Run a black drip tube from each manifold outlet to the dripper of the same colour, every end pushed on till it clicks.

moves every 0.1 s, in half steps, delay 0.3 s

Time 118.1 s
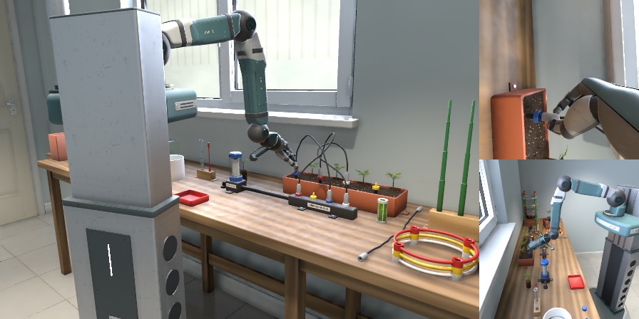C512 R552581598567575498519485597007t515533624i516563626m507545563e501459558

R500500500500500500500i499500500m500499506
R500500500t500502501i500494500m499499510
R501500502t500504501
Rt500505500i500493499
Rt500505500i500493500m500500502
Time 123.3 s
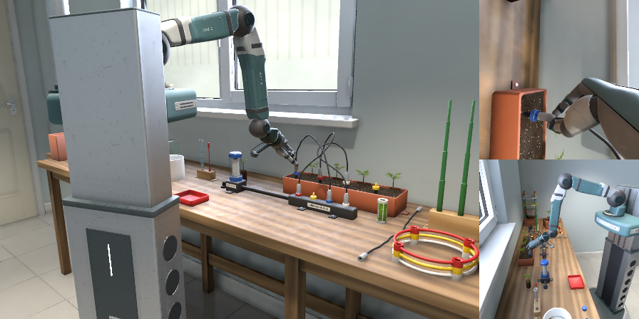C512 R552580598567575496516491598001t515534625i516556626m506544574e500455558

R500506500m500500497
R500510500m500500497
R499516498i505475488m500500497
R501522496
R498528494m500500497
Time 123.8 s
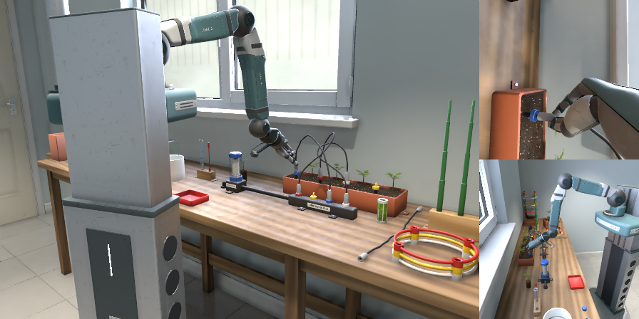C512 R552580598567574496516491598000t515536624i516555625m506544570e500455558

R497530492
R497528492t506524490i505473487m500500497
hold
hold
R495526491m500501498
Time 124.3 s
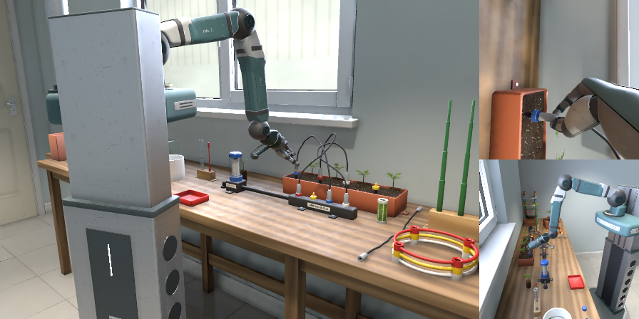C512 R552582598568574497516490598000t511538623i516557626m506544566e501457558

R494524489
R495518493
R503506501t506522491i505472487
R503500501t505515495i503480492m500500502
R502496499t504500499i501497497m500498507
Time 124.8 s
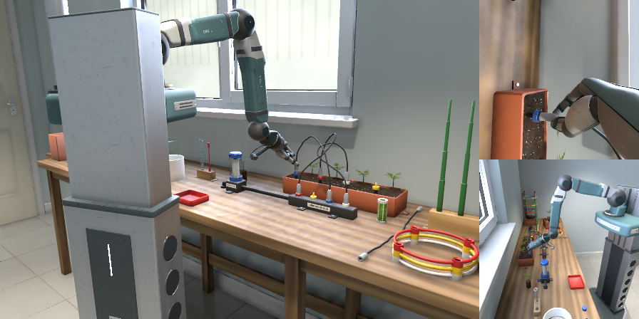C512 R552582598568573497516489598000t510539623i516558626m507545563e501458559

Rt502490501i499509500m500499510
Rt502489501i499511500m500499508
R499498498t502489501i499511500m500500505
Rt501495500i500505500
Rt500499500i500501500m500500502
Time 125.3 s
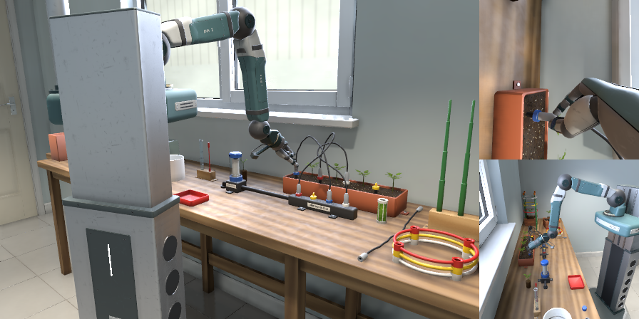C512 R552582598567574496516491598001t514535624i516558625m507543569e500456558

hold
R498498501i500499500
R484490502500498500500
R467480497
R457478479504502505500
R455480457508508510500
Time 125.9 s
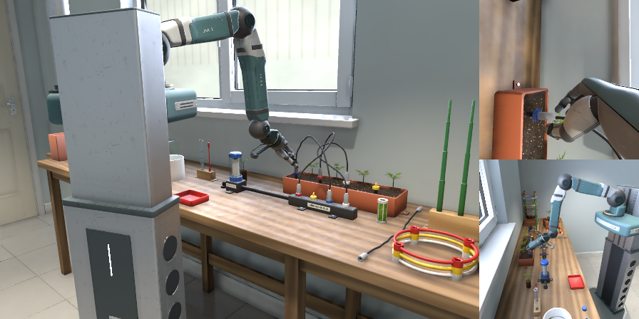C512 R552581598567575496516491598015t515526624i515568625m507543574e500456558

R465492432509518514500
R480502416512526517500
R489508410513530519500
R492508412512530517500
R492508413512530515500
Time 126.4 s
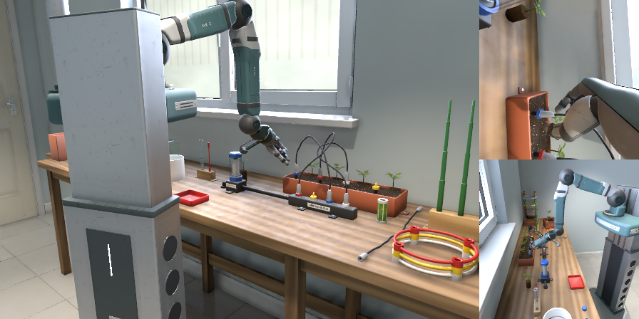C512 R542577592563578497520488597015t515526624i515568625m507543574e499449556

R495510415514532514500
R498510418514534514500
R501508419514532514500
R503508420513532512500
R504510422513534512500
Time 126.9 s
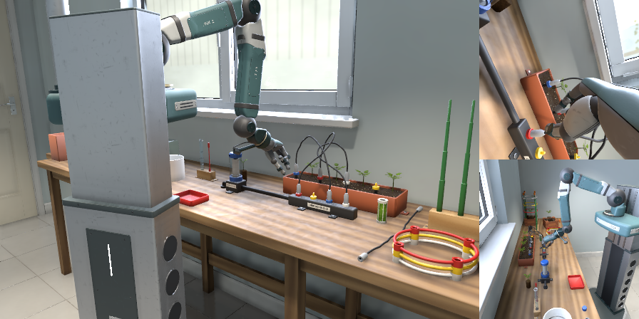C512 R538579568548587491548482586015t515526624i515568625m507543574e506448547

R508510423512534510500
R509510425512534510500
R510510426512534509500
R510508426513534508500
R512508428513534508500
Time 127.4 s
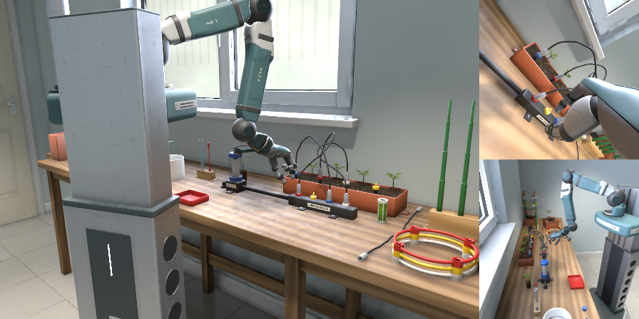C512 R538582545532594491576480561015t515526624i515568625m507543574e513450534

R517510428513534506500
R519510427513534506500
R519508427513534506500
R521508429513534506500
R523510428515534505500
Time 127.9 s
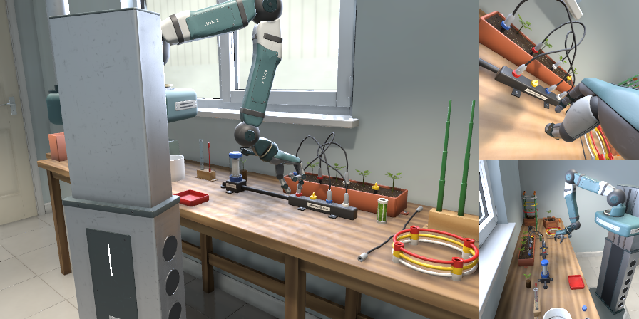C512 R541585526522597495593480531015t515526624i515568625m507543574e518452519

R525510427515534505500
R526508429514534503500
R529508428514534503500
R531510427514534503500
R533510427516534503500
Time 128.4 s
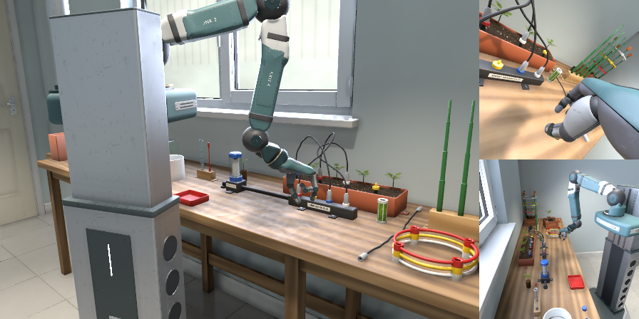C512 R546588508516599502599484498015t515526624i515568625m507543574e520453504

R535508426515534501500
R539508425515534501500
R543508423515534501500
R544508422517534500500
R543512423517532500500
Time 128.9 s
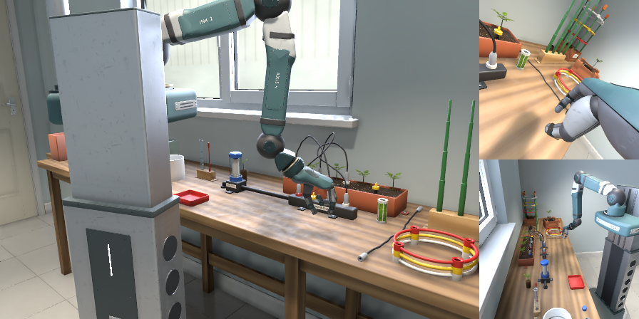C512 R555590490516598512593489465015t515526624i515568625m507543574e519454490

R541522430515528501500
R534530441511522500500
R521536463506514500500
R508536480
R500522494499502498500
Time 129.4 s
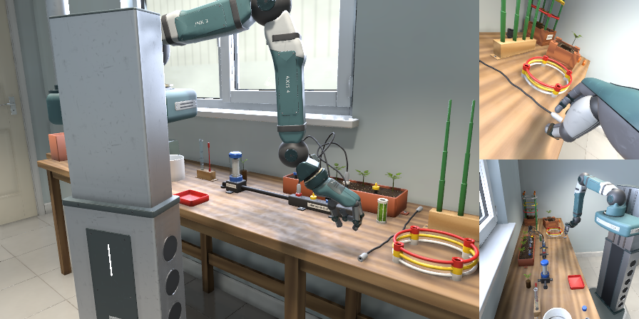C512 R566593472520596521580497439015t515526624i515568625m507543574e518458479

hold
hold
R499500498500500500500
R501502497
R509510490
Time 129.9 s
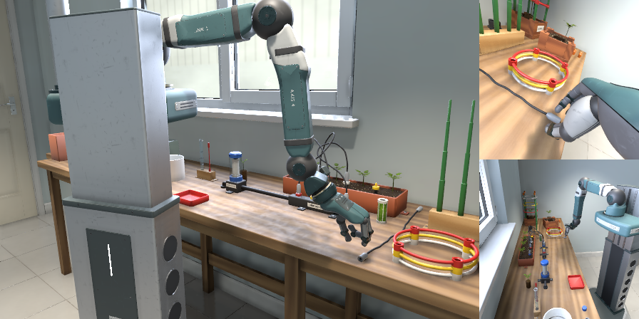C512 R570600466522595524574500433015t515526624i515568625m507543574e518465476

R515518484500502500500
R517526483
R514530486500502500500t500505500i500495500
R507528491
R501526496t500505500i500495500
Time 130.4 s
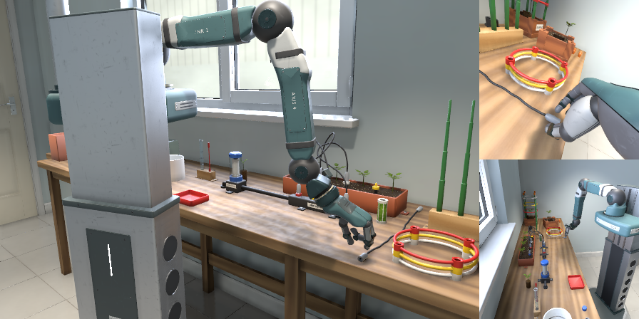C512 R572603464522595524573500432015t515526624i515568625m507543574e518468475

R499516498t500505500i501495500
Rt500504500i501495500
Rt499505500i500495500
Rt499506500i500495500
Rt500503499i500499499
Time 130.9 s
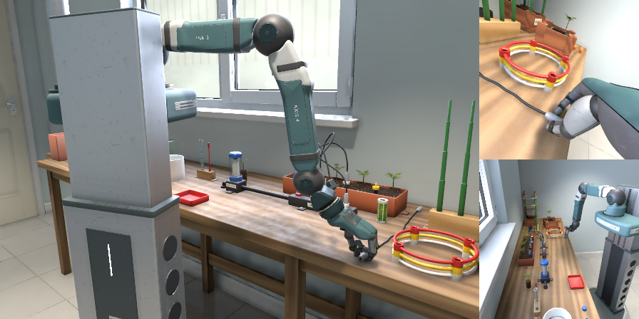C512 R574609462522595523573500431007t516531625i516562625m507544574e519475474

Ri500499499m500500499
R506506492495494504500
R509504484490488508500t499503499m500500498
R511504483487482511500
R510502488483474512500
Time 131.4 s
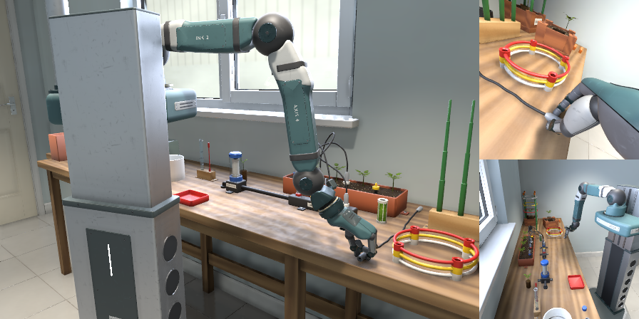C512 R574609462522595524573500431004t516532625i516559625m507544574e519475474

R507502491479470514500
R508502493479468512500
R506502494478470510500
R504502494480470509500
R505502496478468510500
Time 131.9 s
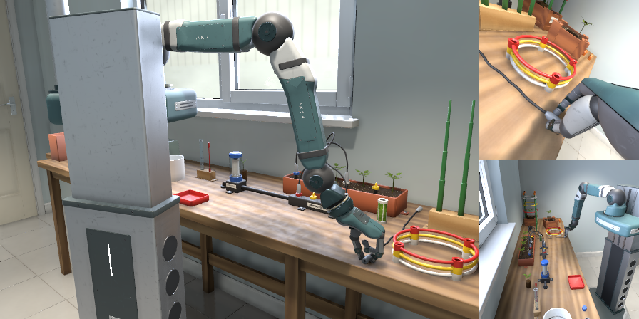C512 R576609459508599514584500446004t517532625i516558625m507544573e518474474

R505504496477468508500
R504504494479468506500
R504504494476468504500
R502504495476468504500
R502506495475470502500
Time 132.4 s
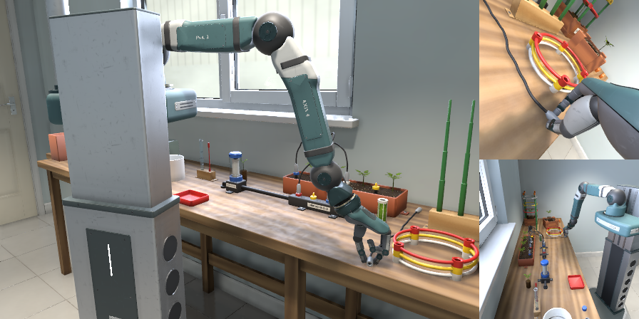C512 R577609456498600495596500472004t517532625i516558625m507544573e519474474

R502506495477470500500
R501506496474470499500
R501506496474472499500
R501508496473472497500
R501508496473472495500
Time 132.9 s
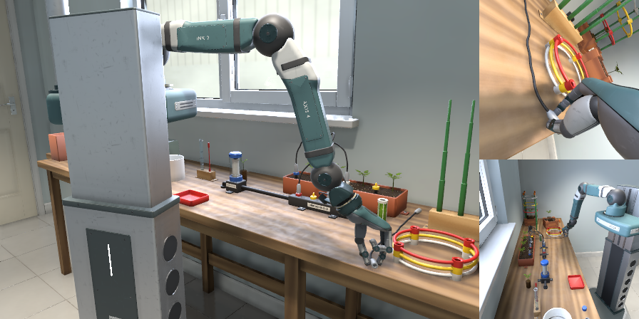C512 R578609454500596473600500500004t516533624i516559625m507544573e519475475

R501508496470474494500
R501508496469476492500
R500508494471478491500
R500508494469480490500
R498508494468480488500
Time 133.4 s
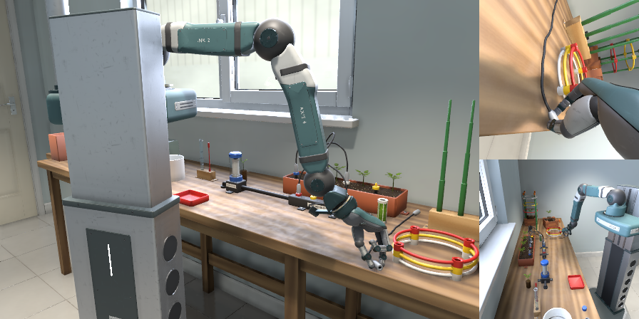C512 R579609452513586451597500525003t515533624i516559625m507544573e519478476

R499508496467482486500
R499508496470484487500
R499506498482490492500
R499504498492496496500
hold
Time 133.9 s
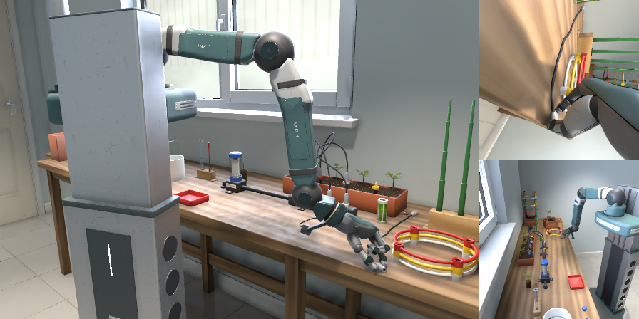C512 R579610450532567433590499543004t515533624i516559625m507544573e519485476

hold
Rt501503499i501496499
R502500499t501510498i502489497m500500498
R502488499504502501500t502517494i503482493m500500497
R502472499506504498500t502522492i504478491m500500497
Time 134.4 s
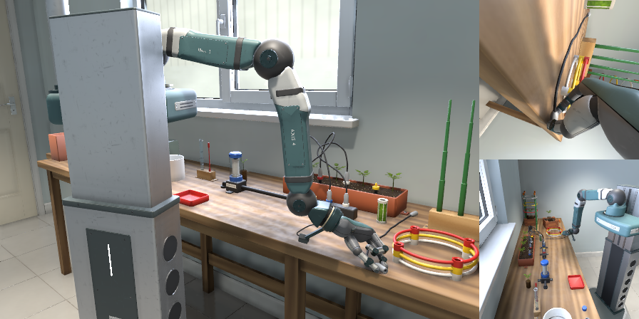C512 R579610449538560429588500547004t515533624i516559625m507544573e519488476

R503456497509506497500t502515495i503485494m500500497
R505444496515510495500t501509497i502491497m500500497
R506436492521514493500m500500497
R506432487526518491500m500500497
R500428483528520490500m500500497
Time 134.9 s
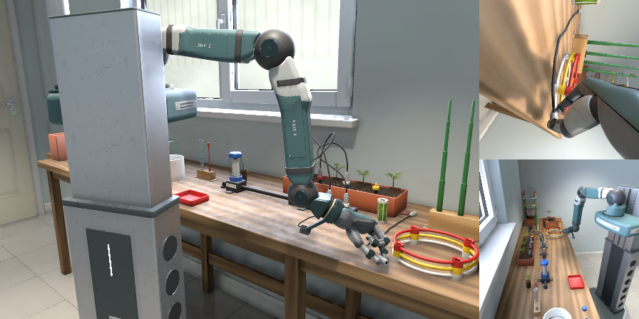C512 R580603449536563432590496543002t515534624i516558625m507544569e519483476

R491426482526520491500
R484426478526522489500m500501497
R478426474526522489500t502511497i501490496
R471426472524522489500t502513496i501487495
R466424470524524489500t502515495i502485494
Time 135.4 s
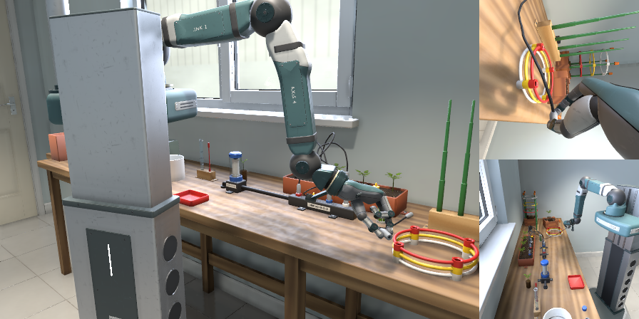C512 R580584446531576443595479524002t515534624i517558625m507544565e517464474

R459424468524524489500t503518494i503484494
R454424466522524490500t502520493i503482493
R449424463522526490500t503522492i503480491
R446426462521526488500
R444426463519526489500
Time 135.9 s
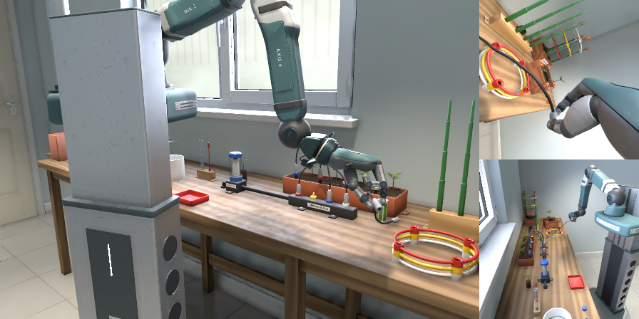C512 R570564439528585455594467496002t515534624i517557625m507545563e509444470

R444428463519526489500
R447432464517524489500t507520492i497480490
R451440469516522490500
R458448472514520491500t510520492
R463456475510516492500t510518494i500483493
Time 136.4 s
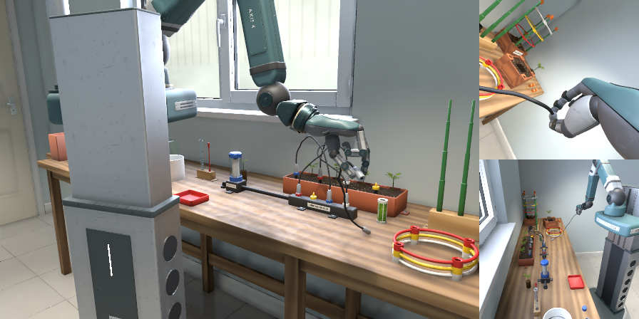C512 R556544430528589465586460467000t512536624i523556625m507545563e495425469

R472464480508514493500t508512496i499490496
R478474485507510495500t505510497i499492497
R488484490504506499500
Rt501510497i501492497
Rt500510497
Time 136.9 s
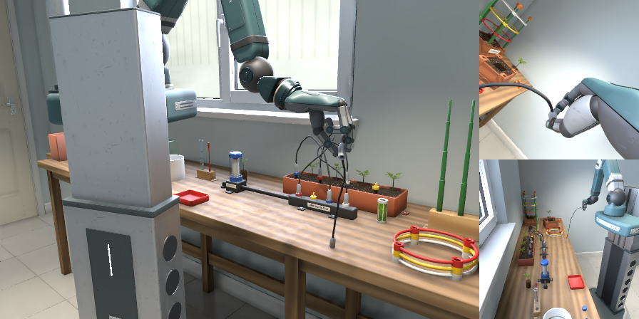C512 R547533425530591470577458451002t518534624i518557625m507545563e482414470

hold
hold
hold
hold
R501486502
